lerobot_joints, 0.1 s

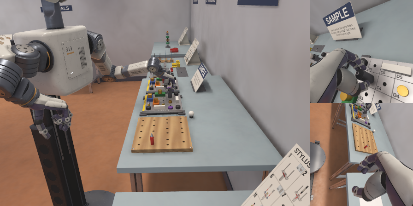R joints 62 113 -65 125 133 -67 -71, 295 -381 254, 0 0 -100, 26 97 0, 39, tips 15 20 124, 24 74 126, 6 74 125, -10 40 66, -22 39 59. L joints -17 42 18 117 12 -86 62, 403 531 60, 3 2 -100, -50 -87 -4, 25, tips 15 -26 124, 24 -66 125, 6 -67 125, -10 -41 66, -22 -39 60. Torso joints 791. Base. Camera 792 -872 589, -31 87 -39, 95 31 -5
{"right_j1.pos": 61.8, "right_j2.pos": 113.4, "right_j3.pos": -65.1, "right_j4.pos": 125.4, "right_j5.pos": 133.3, "right_j6.pos": -67.2, "right_j7.pos": -70.7, "right_grip.pos": 41, "right_thumb_x.pos": 15.2, "right_thumb_y.pos": 19.6, "right_thumb_z.pos": 124.2, "right_index_x.pos": 24.0, "right_index_y.pos": 74.1, "right_index_z.pos": 125.6, "right_middle_x.pos": 6.5, "right_middle_y.pos": 73.9, "right_middle_z.pos": 125.0, "right_ring_x.pos": -10.0, "right_ring_y.pos": 40.2, "right_ring_z.pos": 66.1, "right_little_x.pos": -21.6, "right_little_y.pos": 39.5, "right_little_z.pos": 59.4, "left_j1.pos": -16.6, "left_j2.pos": 42.4, "left_j3.pos": 18.4, "left_j4.pos": 116.5, "left_j5.pos": 12.0, "left_j6.pos": -86.2, "left_j7.pos": 62.3, "left_grip.pos": 27, "left_thumb_x.pos": 15.4, "left_thumb_y.pos": -26.3, "left_thumb_z.pos": 123.9, "left_index_x.pos": 23.7, "left_index_y.pos": -66.4, "left_index_z.pos": 125.1, "left_middle_x.pos": 6.0, "left_middle_y.pos": -67.2, "left_middle_z.pos": 125.3, "left_ring_x.pos": -9.8, "left_ring_y.pos": -40.7, "left_ring_z.pos": 65.8, "left_little_x.pos": -21.6, "left_little_y.pos": -39.4, "left_little_z.pos": 59.7, "t1.pos": 791.4, "forward.pos": 0.0, "left.pos": 0.0, "turn_left.pos": 0.0}

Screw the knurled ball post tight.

{"right_j1.pos": 61.8, "right_j2.pos": 113.4, "right_j3.pos": -65.2, "right_j4.pos": 125.4, "right_j5.pos": 133.4, "right_j6.pos": -67.1, "right_j7.pos": -70.8, "right_grip.pos": 41, "right_thumb_x.pos": 15.3, "right_thumb_y.pos": 19.5, "right_thumb_z.pos": 124.2, "right_index_x.pos": 23.3, "right_index_y.pos": 74.1, "right_index_z.pos": 125.7, "right_middle_x.pos": 6.6, "right_middle_y.pos": 74.5, "right_middle_z.pos": 124.9, "right_ring_x.pos": -10.1, "right_ring_y.pos": 40.2, "right_ring_z.pos": 66.2, "right_little_x.pos": -21.4, "right_little_y.pos": 39.7, "right_little_z.pos": 59.1, "left_j1.pos": -14.1, "left_j2.pos": 41.6, "left_j3.pos": 16.5, "left_j4.pos": 115.9, "left_j5.pos": 9.0, "left_j6.pos": -90.2, "left_j7.pos": 65.5, "left_grip.pos": 21, "left_thumb_x.pos": 15.4, "left_thumb_y.pos": -28.3, "left_thumb_z.pos": 123.9, "left_index_x.pos": 23.7, "left_index_y.pos": -63.3, "left_index_z.pos": 125.1, "left_middle_x.pos": 6.0, "left_middle_y.pos": -65.1, "left_middle_z.pos": 125.3, "left_ring_x.pos": -9.8, "left_ring_y.pos": -40.7, "left_ring_z.pos": 65.5, "left_little_x.pos": -21.5, "left_little_y.pos": -39.3, "left_little_z.pos": 59.5, "t1.pos": 791.5, "forward.pos": 0.0, "left.pos": 0.0, "turn_left.pos": 0.0}
